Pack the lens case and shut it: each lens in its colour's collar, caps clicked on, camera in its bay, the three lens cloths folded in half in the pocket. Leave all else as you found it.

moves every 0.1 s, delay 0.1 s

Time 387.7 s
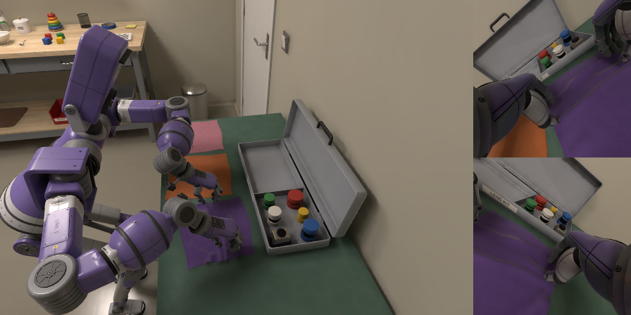C539 R491690381505600501598495517019t515530625i521564625m504564625r487565621e408645326 L475690424505600501402505483028t515474625i521430627m504433626r488437621e444643495

Lt500528497i502475496m502469498r503514456
Lr501503471
Lr500498486
Lr500499493
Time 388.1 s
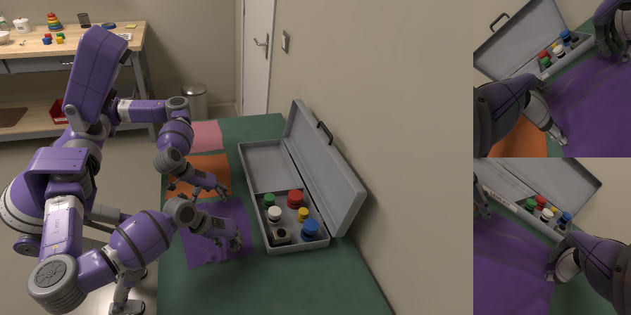C539 R491690381505600501598495517019t515530625i521564625m504564625r487565621e408645326 L475690424505600501402505483096t515510624i524396625m506396626r490461573e444643495

Lr500500496
Rt500497500i500504501m500501500
Rt500487502i501515503m500509502r500493497
Rt500473501i502526502m501524502r501481482
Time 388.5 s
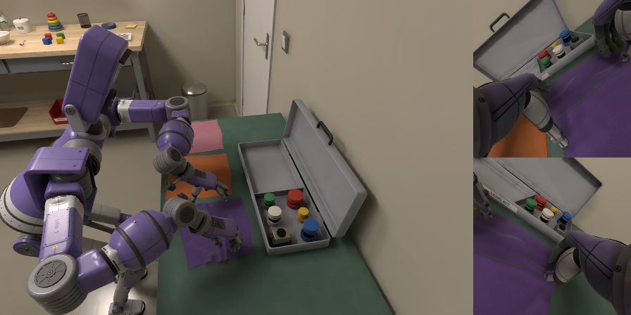C539 R491690381505600501598495517020t515529625i521565626m504564625r487565621e408645326 L475690424505600501402505483096t515512623i524394624m506394625r490460566e444643495

Rt500466499i502533498m502532501r503475461
Rt500471497m502531498r503485458
Ri501514497r501496468
Rr500500487
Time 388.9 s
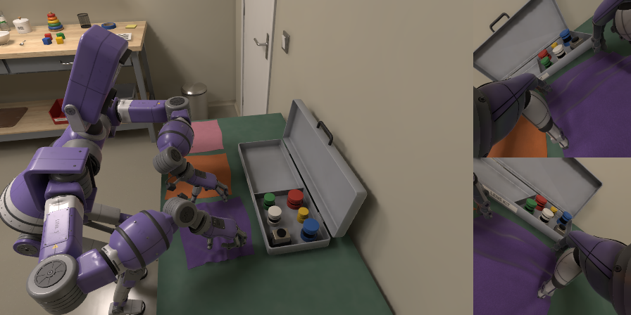C539 R491690381505600501598495517090t515494625i523600626m506598627r490539583e408645326 L475690424505600501402505483096t515512623i524394624m506394625r490460566e444643495

Rr500500494
Rr500500497
Rt500505501i500499500m500499499 Lt500499500i500503501m500501500
R500501500t500511502i500494501m500494500 L500501500t500494501i500511501m500506500
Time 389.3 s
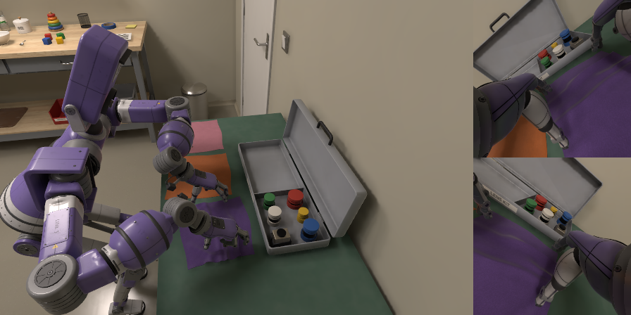C539 R491690381505600501598495517096t515488623i524606624m506606626r490540568e408645326 L475690424505600501402505483096t515512623i524394624m506394625r490460566e444643495

R500502500t500516501i500489501m500489500 L500502500t500489501i500515501m500512500
R500504500t500513500i500486500m500487500 L500504500t500485501i500512500m500512500
R500505500499499501500t500510500i500488500m500488500 L500505500t500487500i500511500m500512500
R500506500t500506500i500489500m500488500 L499506500t500488500i500511500m500512500
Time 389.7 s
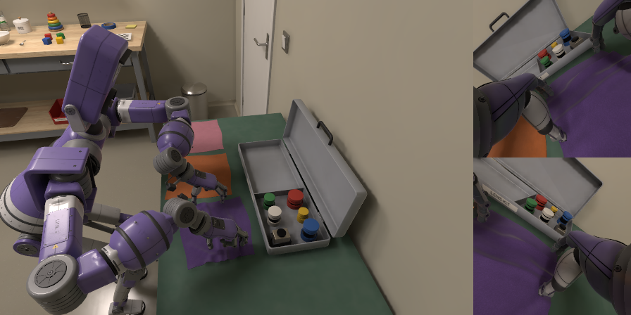C539 R491691381505600501598495517075t515504625i524593626m506595625r490540567e408645326 L475691424505600501402505483078t515500624i524409625m506405625r490460566e444643495

R500506500t500508500i500494500m500488500 L499506500t500494500i500505500m500512500
R499506500i500495500m500495500 L499506500500500501500t500495500i500504500m500505500
R499506500i500496500m500496500 L500506500t500496500m500504500
R500506500t500503500r500500499 L500506500t500501500i500501500m500501500
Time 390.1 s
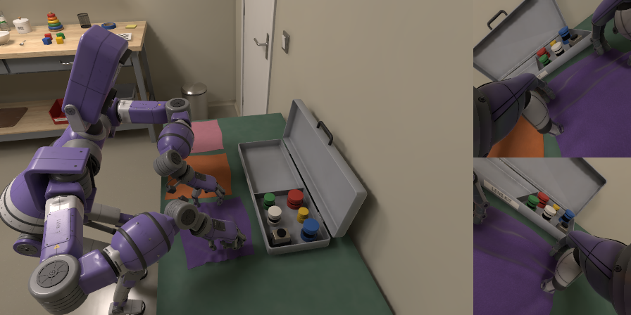C539 R491694381504600500598496517054t515513625i524583625m506581625r490540567e409645326 L475693424505600501402505483056t515489624i524419625m506419626r490460566e444645495

R500505500500500501500t500499500i500499500m501500500 L499505500t500493500i500504500m500505499r500500499
R500504500t500503500i500498500m500498500 L499504500t500498500i500501500m500501500r499500500
R500503500t499500500i500499500m500499500 L500503500t500493499i500504499m500503499r500500499
R500502500t499500500 L500502500t500501500i500499500m500499500r500500501
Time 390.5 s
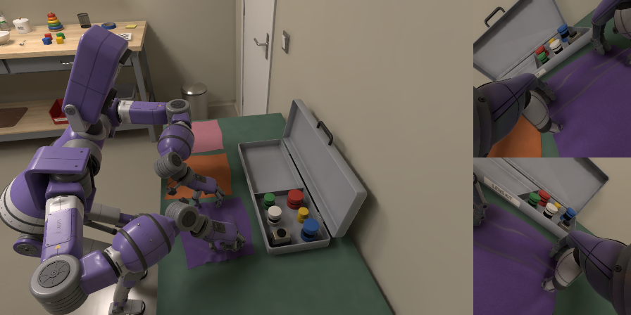C539 R491696381503600501598497517050t515514624i524580625m506580625r490540566e409645326 L475696424504600501402504483047t515485625i524422625m506422625r490460565e444646495

Rt500499500
Rm500501500
hold
hold
hold
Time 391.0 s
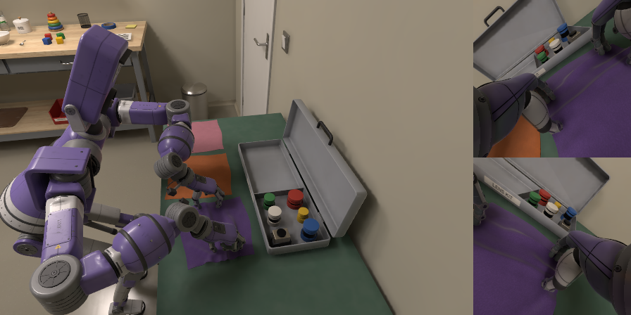C539 R491696381503600501598497517050t515514624i524579625m506580625r490540566e409646326 L475696424504600501402504483049t515485624i524421625m506421625r490460566e444646495

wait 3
R500501500
R500503500 L500501500
R500504500 L500503500
R500504500 L500505500
R500504500 L500505500
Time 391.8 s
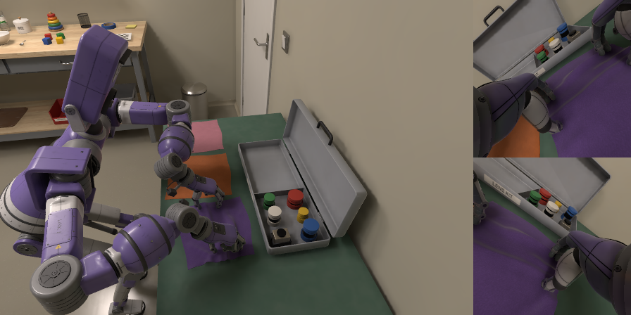C539 R491697381503600500598497517050t515514624i524579625m506580625r490540566e409646326 L475697424504600501402504483049t515485624i524421625m506421625r490460566e444647495

R500505500 L500505500
R500506500
hold
Lt501501500
hold
Rt501500500 Lt501502500
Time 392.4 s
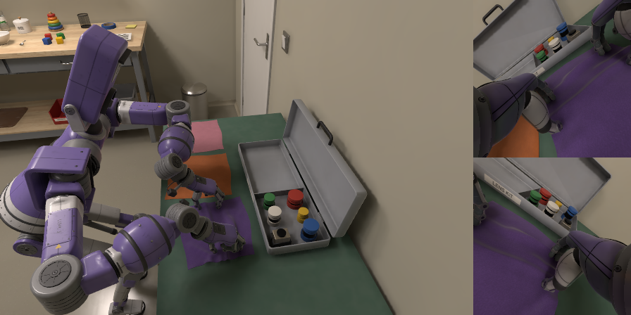C539 R491697381503600500598497517050t514514624i524579625m506580625r490540566e409646326 L475697424504600500402504483049t515485624i524421625m506421625r490460566e444647495

Rt501504500i500496500m500496500 Lt501497500i500504500m500503500
R500505500t501509500i500490500m500491500 Lt500491500i500510500m500509500
Rt501512500i500488500m500488500 Lt500488500i500512500m500512500
R501504500t501508500i500488500m500488500 Lt500492501i500513500m500512501
Rt501502500i500497500m500494500 Lt501498500i500503500m500505500
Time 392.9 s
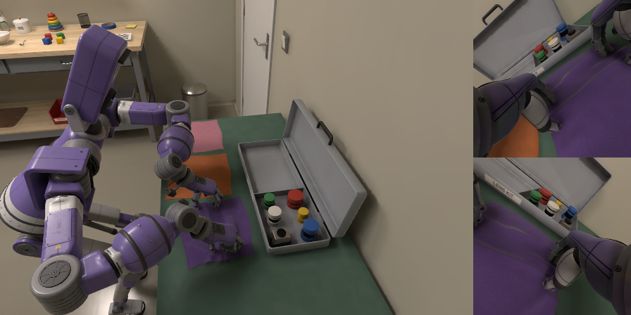C539 R490697381503600500598497517037t514517625i524568626m506569625r490540566e409646326 L474697423503600500401503483035t514482625i524432626m506431625r490460566e444647495

Rt502515497i499495498m500496498r500501499 Lt502485497i499506498m500504498r500500498
Rt501502500i500496500m500497500r500501500 L503504501t503472493i498511496m500509495r500500497
Rt501508499i500497499m500498499 Lt503466490i498514495m500511495r500500497
Rt501501500i501502501m500501501r500500501 Lt502477492i499509497m500509497r500500497
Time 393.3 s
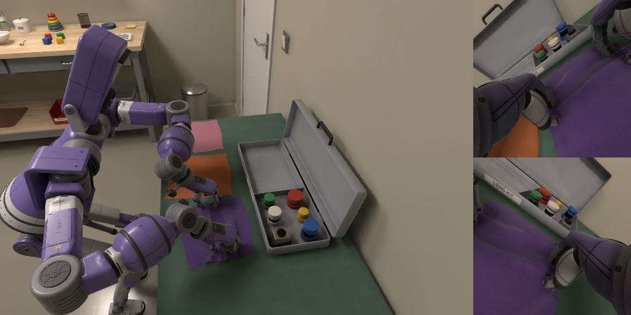C539 R491697381503600500598497517030t515518624i523562625m506563625r490541565e409646326 L475698424503600501402504483006t516464621i522444623m506441622r490460564e444647495

Rt501503500i500501500m500500501 L500501500i500506499m500506499r500500497
Rt501515498i499495499m500496499r500500499 L500502500t501490496i499507498r500500497
Rt500503500i500500501m500499500r500499500 L500503500t501489497i499509498m499506499r500500497
Rt501507499i501500500m500498499 L500504500r500499497
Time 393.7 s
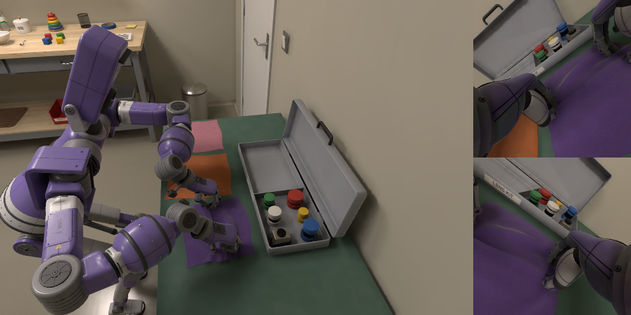C539 R491697381503600500598497517027t514518624i523560625m506561624r490540565e409646326 L475698424505600501402505483000t516458620i523446623m506446622r490460560e444648495

Rt502518497i500495498m500494498r500500498 L500505500t501491497i499508498r500499497
Rt501504500i500499500m500501501r500501500 Lt500494499i499507499m500503500
Rt501513498i499496499m500498499r500501499 Lt499499501i499505500m501501501r500499498
Rt502522495i498491498m500493497r500500498 L500505500t499501501i500503500m501500501
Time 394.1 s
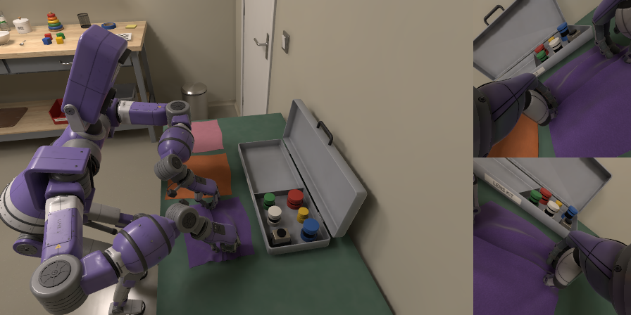C539 R491697381503600500598497517021t515522624i524559625m506559624r490541565e409646326 L475698424505600500402505483000t517459621i523447624m505448623r490459557e444648495

R501504499t503529491i498487495m499488494r500500497 L500505499t499501501r500498499
Rt503523492i499490496m499490496r500500497 L500505499t499502501m500499501r500499501
R501502500t502514495i499492497m500493498r500500497 L499504499t499502501i500501500r500500503
R501503500t501511496i499493498m500495499r500500497 Lt499503501r500501504
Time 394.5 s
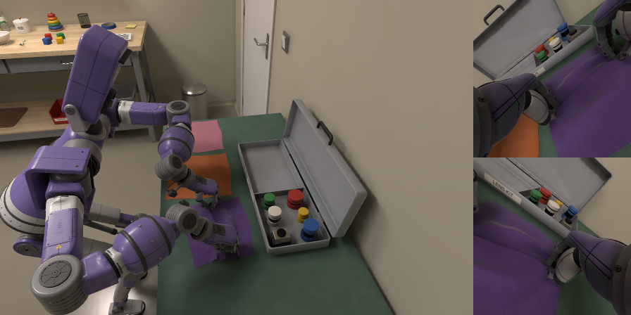C539 R491698381503600500598497517000t516538621i523552623m505550621r490541562e409646326 L475698424505600500402505483000t516461623i523448625m506447624r490457556e444648495

R501504500t501509498i499494499m500497500r500500497 Lm500499501r500502504
Rt500506499m500498501r500501497 Lt499503501i501500500
R500505500t500503500i499497500m500499501 Lr500501503
Rt499501500m500500501r500501498 Lt499504501
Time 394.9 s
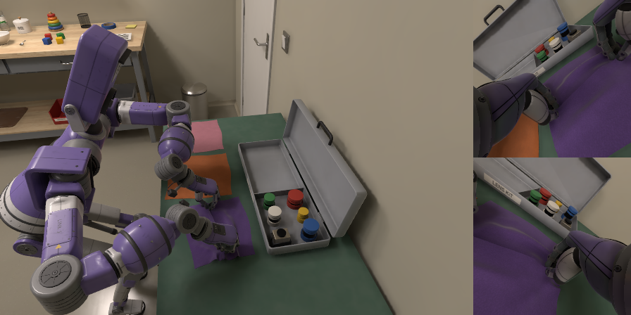C539 R491698381504600501598496517000t516538622i523551624m506549622r490541558e409646326 L475698424505600501402505483000t516461623i523448625m506447624r490459561e444648495

Rt499499501i500498501m500501502r499501499 Lm500498501r500500502
R500505499t499498501i500499500r500501500
Rt499498501r500500502 Lr500500501
Ri500499500r500499503 Lr500500501
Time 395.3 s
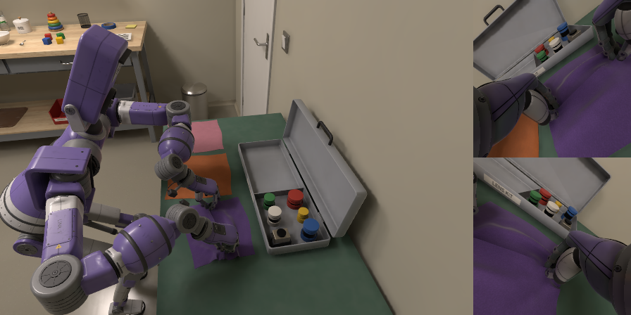C539 R491698381504600501598496517000t516536623i523550625m506549623r490543557e409646326 L475698424505600501402505483000t516461623i524448625m506447624r490459563e444648495

Rt499498501i500499500r500499504
R499505499t499497501r500499504
Rm500502502
Rr500499502 Lr500500501
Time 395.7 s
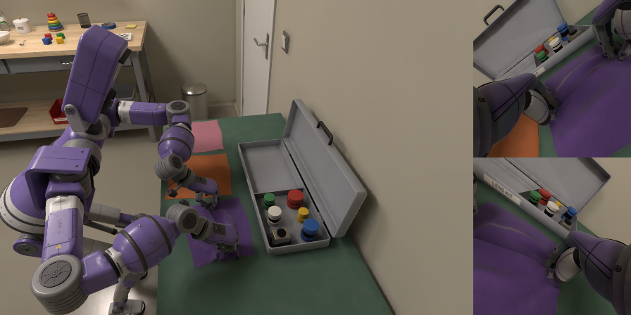C539 R491698381504600501598496517000t516536623i523550625m506549623r490541562e409646326 L475698424505600501402505483000t516461623i524448625m506447624r490459564e444648495

Rr500500502
hold
Rt499497501r500500501
hold
hold
Rr500500501
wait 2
Rt499499501i500498500m500501501 Lt500502501i500501500m500499500
Rt500504499i499496499m500499500r500500498 Lt500497500i499503500m500501500r500500498
Rt500508498i499494498m500497499r500500497 L499504499t500493498i499505499m500503499r500500497
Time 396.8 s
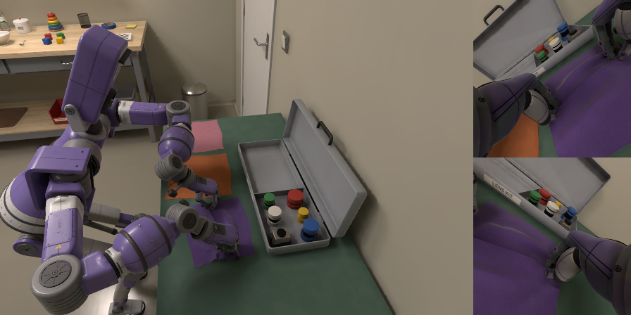C539 R491698381504600501598496517000t516536623i523550625m506549624r490541565e409646326 L475698424505600501402505483000t516461623i524448625m506447624r490459565e444648495

Rm500496499 Lm500504499
R499505499t500508498r500500497 L499504499t500492497i499505498r500500497
Ri498494498r500500497 Lr500500497
Rt500509497
